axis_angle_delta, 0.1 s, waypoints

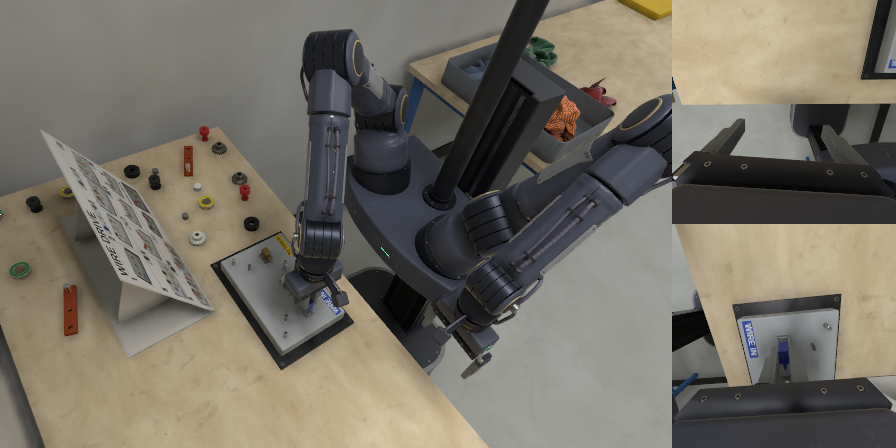R 412 96 936, -1 0 -100, 100 9 -1, 13. L 241 331 994, 0 0 -100, 0 -100 0, 110. Base. Camera 726 474 1791, -43 -48 -77, -84 52 15

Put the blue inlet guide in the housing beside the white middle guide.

right position: 0.0 0.0 -0.7; rotation: 0.36 -0.32 0.87 0.6; gripper: 0.0
left position: 0.0 -0.1 0.0; rotation: 0.49 -0.86 -0.14 0.1
base: 0.0 0.0 0.0
